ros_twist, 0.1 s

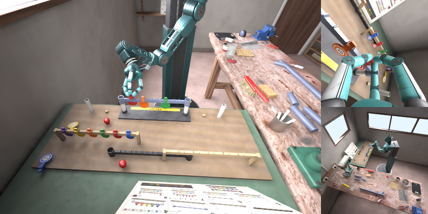R 444 -474 162, 84 -32 -44, -10 -88 46, 7, tips 0 -15 152, 5 3 148, -13 7 152. Base. Camera 1010 -493 612, -68 21 -71, 29 96 1

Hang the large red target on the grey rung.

twist: {linear: {x: -0.003, y: -0.002, z: -0.033}, angular: {x: 0.00, y: 0.00, z: 0.00}}
gripper: {position: 0.000}
thumb: {thumb_x: 0.000, thumb_y: 0.000, thumb_z: 0.000}
index: {index_x: 0.000, index_y: 0.000, index_z: 0.000}
middle: {middle_x: -0.011, middle_y: 0.011, middle_z: 0.011}
cmd_vel: {linear: {x: 0.000, y: 0.000}, angular: {z: 0.00}}
